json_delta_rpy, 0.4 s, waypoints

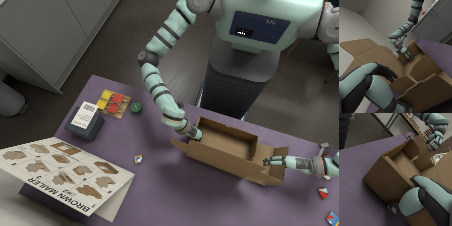R 511 -110 13, 0 -8 -100, 9 99 -8, 3, tips 11 31 103, 16 46 103, 3 48 103. L 535 201 89, 10 -41 -91, -21 88 -42, 62, tips 12 -1 104, 18 -75 106, 4 -75 105. Base. Camera 768 -76 850, -36 -19 -91, -34 94 -6

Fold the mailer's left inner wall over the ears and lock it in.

{"right": {"position": {"x": 0.6, "y": 0.3, "z": -5.3}, "rotation": {"roll": 0.0, "pitch": 0.2, "yaw": 0.0}, "grip": 0.00, "thumb": {"thumb_x": 4.6, "thumb_y": 30.2, "thumb_z": -16.1}, "index": {"index_x": 0.4, "index_y": -15.4, "index_z": -7.7}, "middle": {"middle_x": 0.8, "middle_y": -6.8, "middle_z": -3.0}}, "left": {"position": {"x": -3.4, "y": -54.1, "z": 30.6}, "rotation": {"roll": -0.3, "pitch": 0.3, "yaw": -3.5}, "grip": 0.72, "thumb": {"thumb_x": 2.0, "thumb_y": -3.8, "thumb_z": 1.0}, "index": {"index_x": 0.0, "index_y": -0.6, "index_z": -0.1}, "middle": {"middle_x": 0.0, "middle_y": -0.4, "middle_z": 0.0}}}
